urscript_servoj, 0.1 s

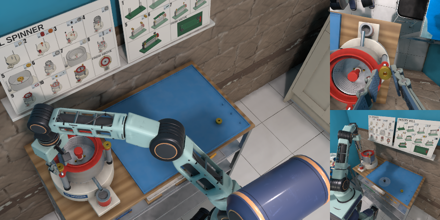R joints -14 41 22 56 -14 85 -158, 580 253 275, 0 0 -100, -17 99 0, 29. Torso joints 302. Base. Camera -3 525 1445, 32 -48 -82, -78 -62 6
servoj([-0.2399, 0.7078, 0.3818, 0.9817, -0.2426, 1.4913, -2.7538])
rq_move(201)
set_torso([0.302])
set_base([0.000, 0.000, 0.0000])

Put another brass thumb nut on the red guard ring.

servoj([-0.2322, 0.7061, 0.3821, 1.0316, -0.2435, 1.4443, -2.7493])
rq_move(255)
